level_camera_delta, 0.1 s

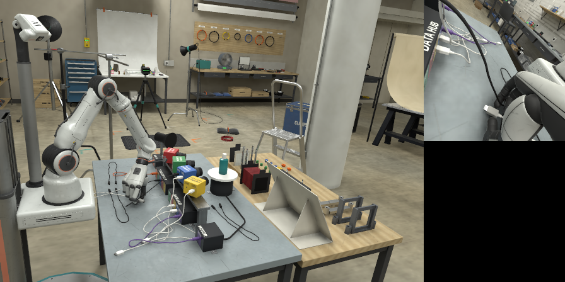R -313 838 1460, 0 100 0, -22 0 -98, 13, tips 24 42 154, 25 90 156, 9 62 106, -14 57 93, -30 55 85. Base. Camera 836, 2 31 95, 100 -8 0

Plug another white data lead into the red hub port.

R499501500501500503501t500499500i499503502m500500500r500500499l501500500
